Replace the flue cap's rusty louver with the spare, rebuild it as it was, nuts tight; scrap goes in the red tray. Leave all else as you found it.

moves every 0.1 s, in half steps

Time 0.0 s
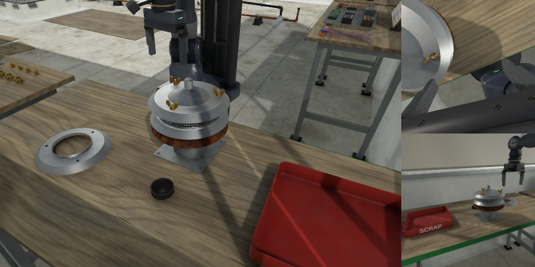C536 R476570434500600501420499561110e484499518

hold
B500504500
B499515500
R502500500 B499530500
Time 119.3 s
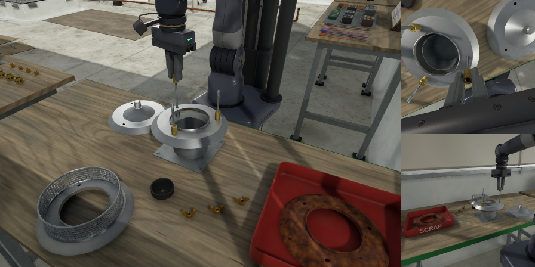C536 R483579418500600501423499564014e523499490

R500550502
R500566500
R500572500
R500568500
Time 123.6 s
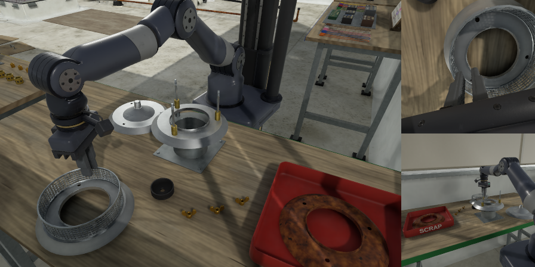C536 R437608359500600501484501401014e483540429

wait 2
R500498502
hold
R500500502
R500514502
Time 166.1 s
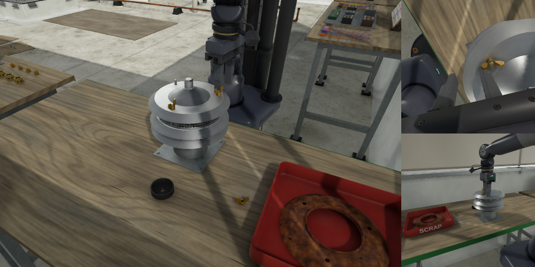C536 R516581411500600501442500418038e525499493

R526500467502484500500
R505500460500484498500
R483500463500484498500
R463498478500484500500
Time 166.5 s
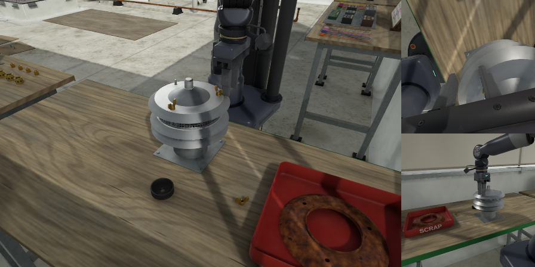C536 R518581404500600501452501412037e524500485

R450500495500484500500
R450500517498484500500
R459500532498484500500
R479498543500484500500
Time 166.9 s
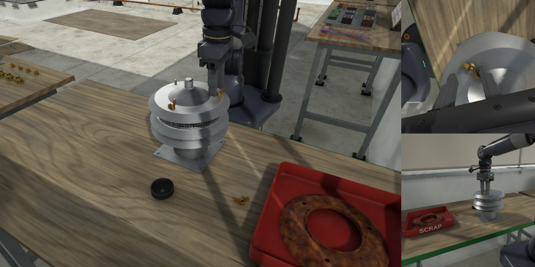C536 R509581406501600501464501407038e524500486

R502498544500484500500
R525500534500484500500
R540500519500484500500
R542498494500484500500
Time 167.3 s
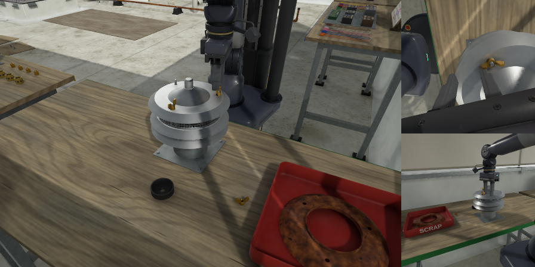C536 R513581413500600500475500403038e525499493

R536498477502484500500
R518500466502484500500
R497500462500484500500
R472500471498484500500
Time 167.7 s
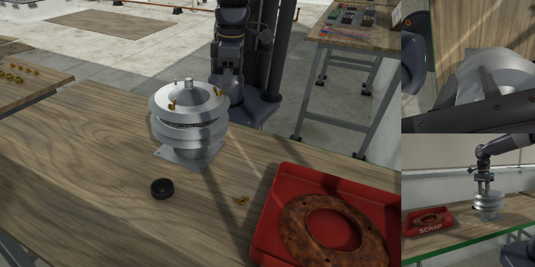C536 R517580406500600502487502401037e524500487

R454500482498484500500
R459500498
R478500504500498500484
R499502496
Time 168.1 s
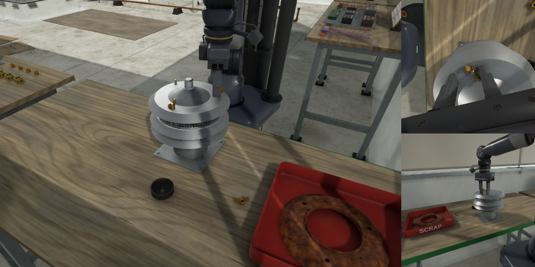C536 R510581404500600501494501400034e524500485

R508504486
R508504488
hold
hold
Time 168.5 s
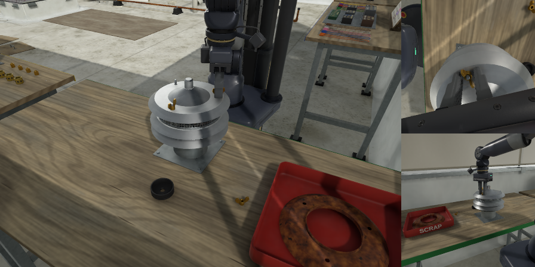C536 R511581402500600501494501400022e523500483

R500500502500500500478
hold
R498500500
hold
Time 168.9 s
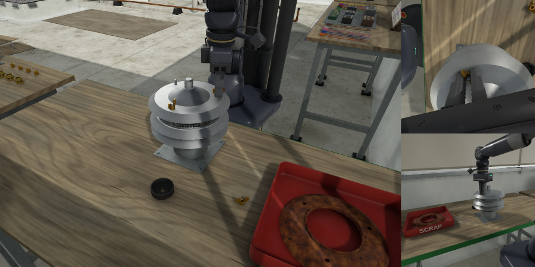C536 R511582402500600501494501400011e523500482

hold
hold
R498498500500540500500
R498498500500582500500
R498498500500598500500
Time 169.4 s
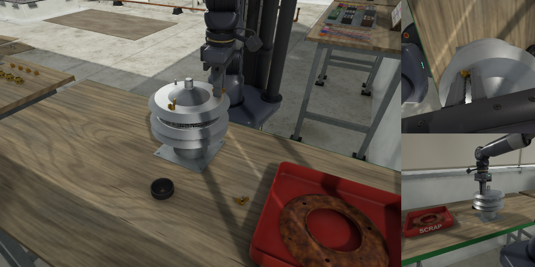C536 R511582402500600501457501410011e523500482

R498498500500600500500
R498498500500600500500
R498498500500600500500
R498498500500598500500
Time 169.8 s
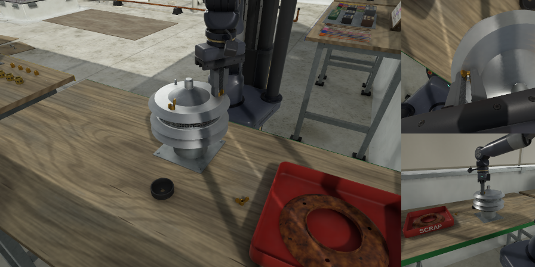C536 R511582402501600501407501463011e523500483

R498498500500600500500
R498498502500600502500
R498498502500602502500
R500498502500600500500
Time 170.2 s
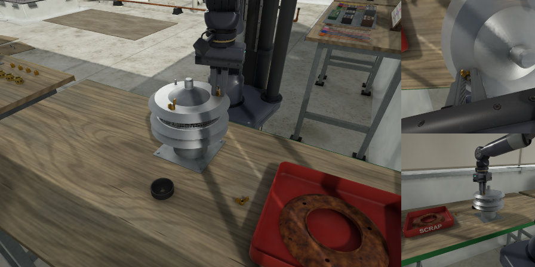C536 R511582402500600501406500535011e524500483

R500498500500598500500
R500498500500600500500
R500498500500600500500
R500498500500600500500
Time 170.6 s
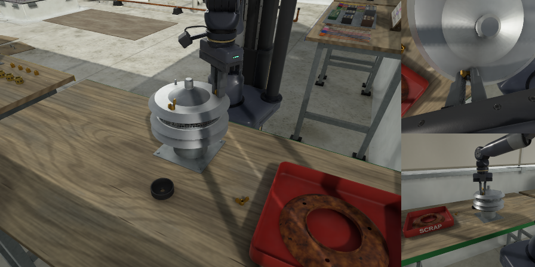C536 R511582402500600501454499589011e523500482

R500498500500598500500
R500498500500582500500
R500498500498558500500
R500498500498532500500
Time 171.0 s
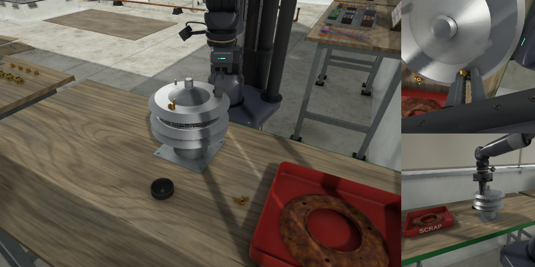C536 R511582402500600501503499600011e523500482

hold
hold
R500498500500542500500
R500498500500580500500
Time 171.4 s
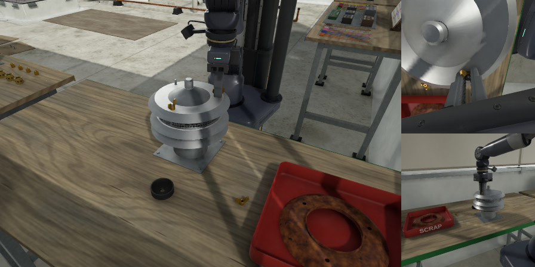C536 R511582402500600502523498597011e523500482

R500498500500594500500
R500498500498598500500
R500498500498600500500
R500498500500596500500
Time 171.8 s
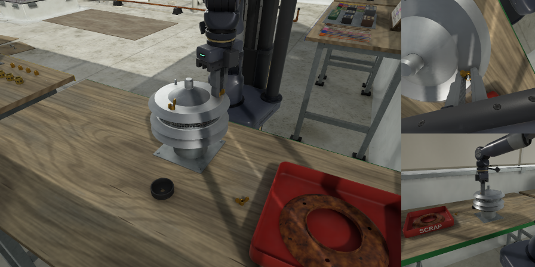C536 R511582402500600501580499560012e523500483

R500498500500580500500
R500498500500560500500
R500498500500536500500
hold
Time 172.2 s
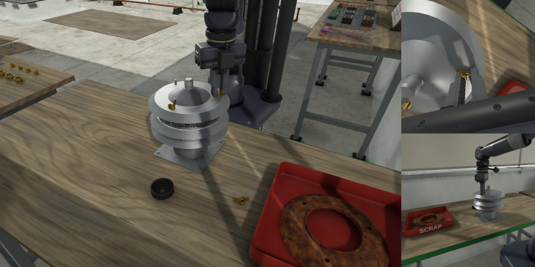C536 R511582402500600501595499532013e523500483

hold
R498498500500508500521
hold
hold
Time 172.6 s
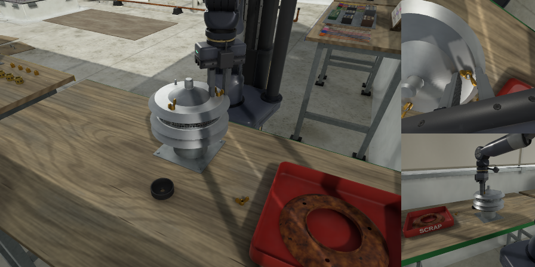C536 R511581402500600501596499529029e523500483

R500500502
hold
hold
R496498503
R496482503
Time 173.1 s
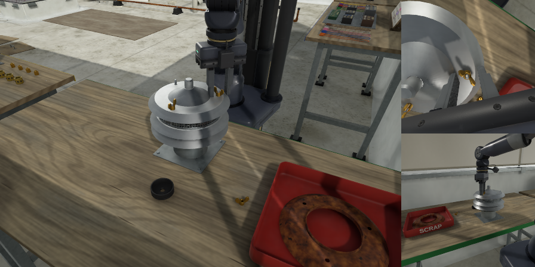C536 R512581402500600501596499528034e524500483

R498466500500498500500
R502456491500490500500
R506456477500478500493
R512486447500456500500
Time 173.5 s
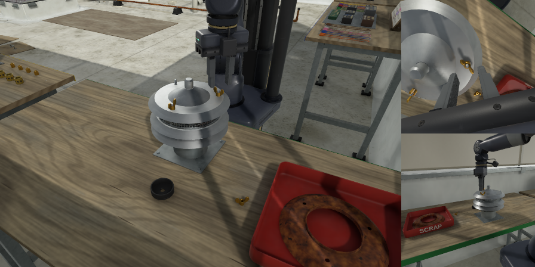C536 R512573400500600501593500535032e523500482

R519520417500434500500
R524550402500420500500
R525564398500414500500
R524572398500416500500
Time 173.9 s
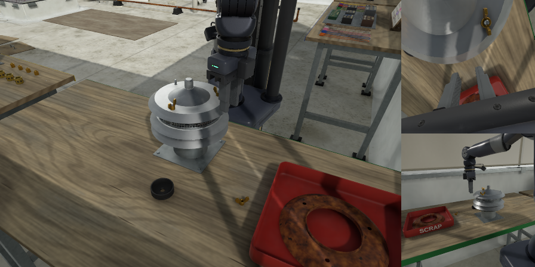C536 R517582380500600502560499580027e523505462

R524578400500418500500
R523584406498424498500
R521590415498430498500
R517598428498440498500
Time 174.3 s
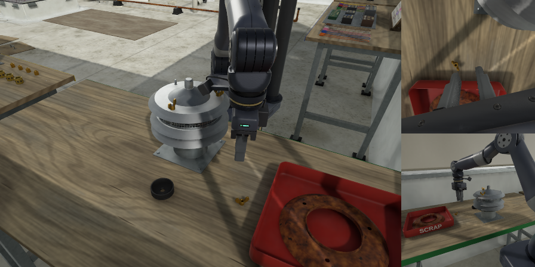C536 R522600359500600502507498600027e524516440

R512596445498454500500
R507574470498474500500
R502548489498488498500
R500522500
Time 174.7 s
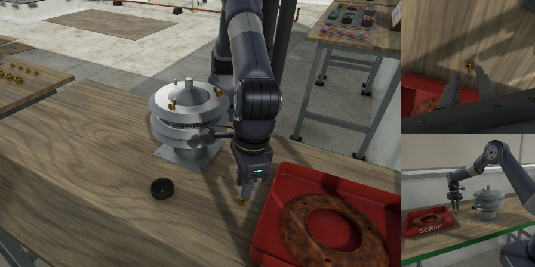C536 R524616351500600501484499599027e525525429

hold
hold
hold
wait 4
R498516502
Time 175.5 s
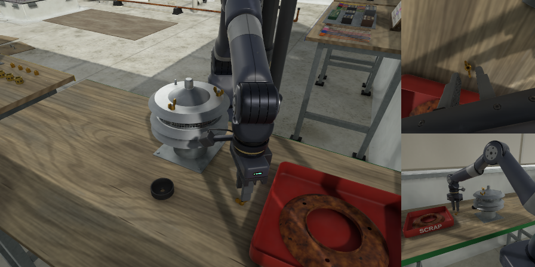C536 R524617351500600501484499599027e524525429

R500534502
R500540500
R500534502
R498520502
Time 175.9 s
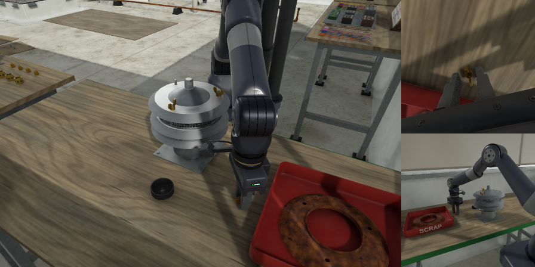C536 R524625351500600501484499599027e524528426

hold
hold
R500498502500500500473
hold
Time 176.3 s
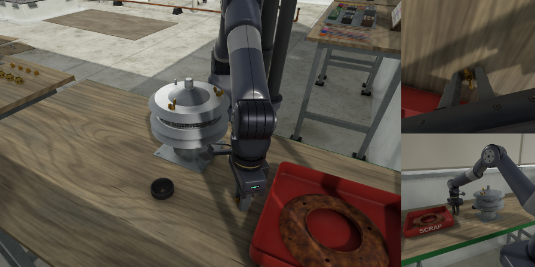C536 R524626351500600501484499599021e524528426

hold
hold
hold
hold
R499482504
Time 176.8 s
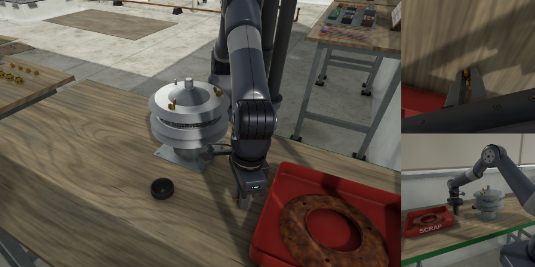C536 R524626351500600501484499599012e524528426

R499462504
R497432505500498500500
R496404509500494500500
R491388518500486500500
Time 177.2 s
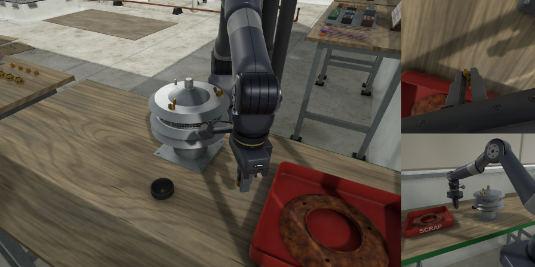C536 R523610352500600501481499598012e524523431

R487382527500478500500
R478386537500468500500
R470390548500458500500
R463400562502446500500
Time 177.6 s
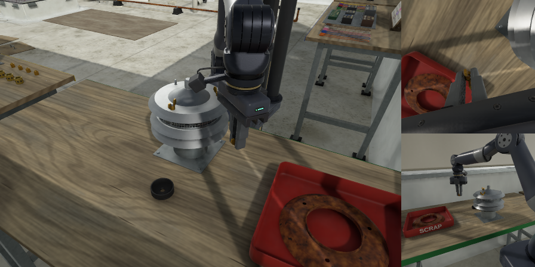C536 R518585360500600500455500589012e523514442

R457414573502436500500
R451430585500426500500
R444442592500416500500
R442460594500414502500
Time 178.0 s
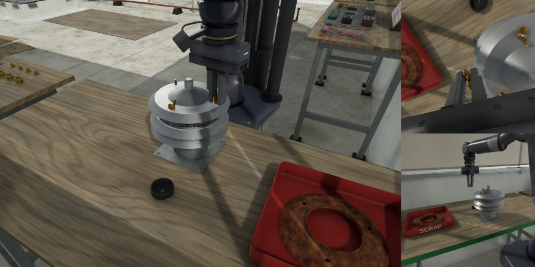C536 R507571378501600501414500551012e520506459

R441472597500412502500
R441480597500410500500
R440486595502412500500
R440490595502412502500
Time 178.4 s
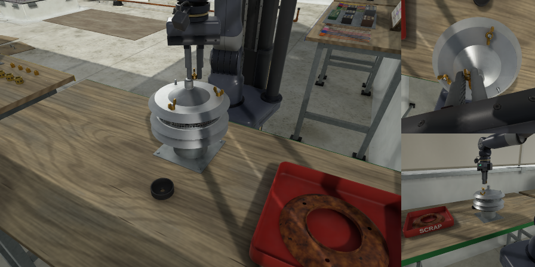C536 R494567399501600501401501487012e520501477

R440496595500412502500
R445508588500418500500
R451518576500428500500
R468526549500454502500
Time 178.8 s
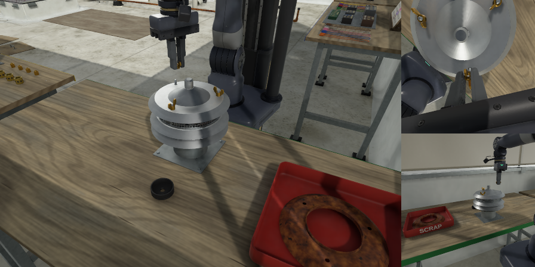C536 R484569416501600500423501436012e523499489

R482528524500476502500
R493518507
R498506502500498500500
hold
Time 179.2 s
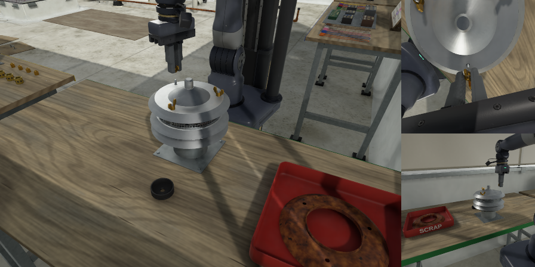C536 R483572418500600500428501431012e524499491

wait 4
R498502500
hold
R500500500
hold
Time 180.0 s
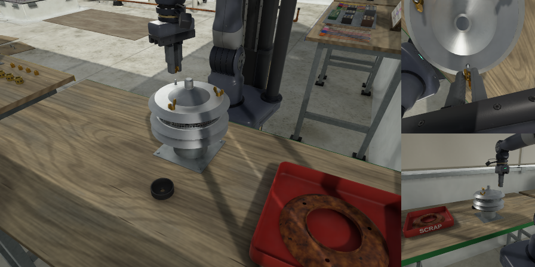C536 R482573418500600500427501431012e524499491

hold
R498512500
R500526500
R500530502
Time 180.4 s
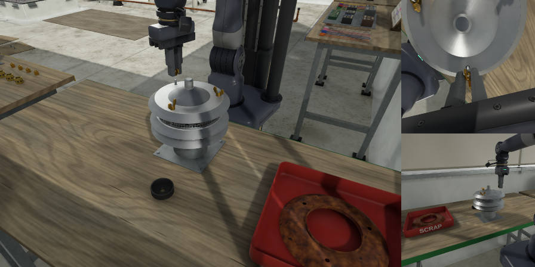C536 R483575418500600501427501431012e524499490

R500524502
R498520502
R498518500
R500512500
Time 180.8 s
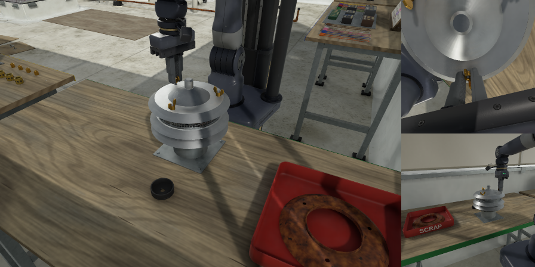C536 R483580418501600501428501431012e523500489

R500504500
hold
hold
R500502500500546500500
R500502500500584500500
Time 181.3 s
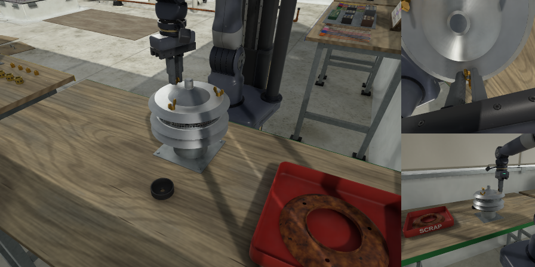C536 R483581418500600501419501441012e523500489

R500502500500564500500
R500500500500526500526
hold
R501498504
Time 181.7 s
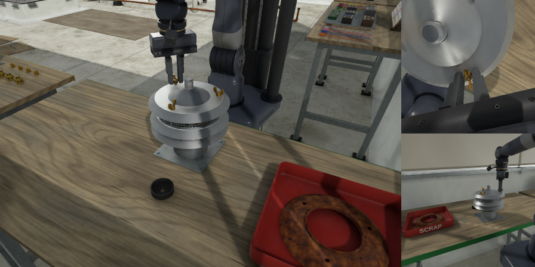C536 R483581418500600501406501466021e523500489

R504498524500494500500
R508498543500488500500
R520498543500484500500
R534498528500484500500
